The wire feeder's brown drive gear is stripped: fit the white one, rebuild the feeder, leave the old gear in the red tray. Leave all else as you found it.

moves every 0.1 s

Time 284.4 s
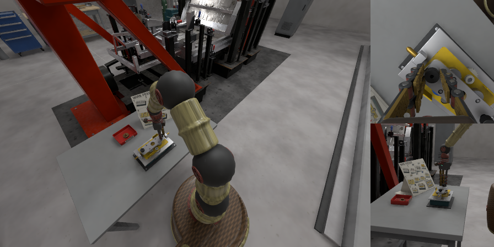C551 R456701382501600499502499400031e496555321

hold
R501497499
R500490499
R500481499500499500540
R503474497500496500540
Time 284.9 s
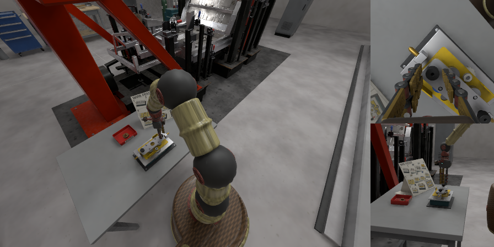C551 R456697382501600499502499400039e497554319

R506472493500490500540
R511466488500476500540
R516462482500462500540
R519459478500453500540
R521460477499449500540
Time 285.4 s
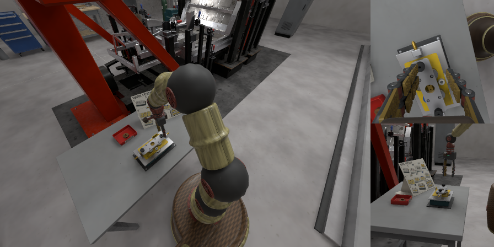C551 R463678374500600500557500418060e505544306

R518465480499448499534
R515472484499450499500
R511483487499462499500
R508490492499475499500
R505496495499488499500
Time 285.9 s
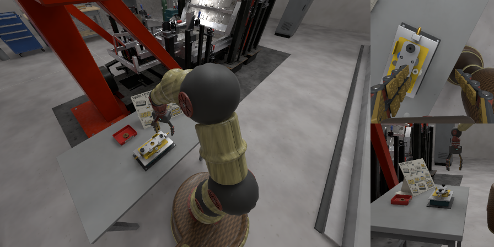C551 R468668368501600500596499471089e513538295

R503497499499496500500
hold
hold
R501499499
hold
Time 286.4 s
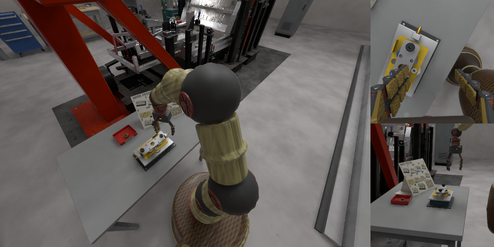C551 R469668367501600499596499472089e513538295

hold
hold
hold
hold
hold
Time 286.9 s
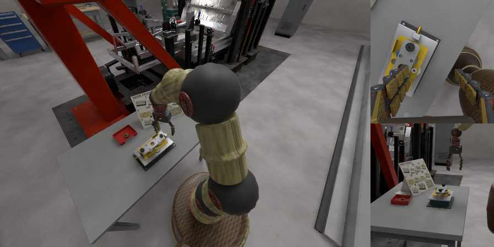C551 R469668367501600499596499472089e513538295

done
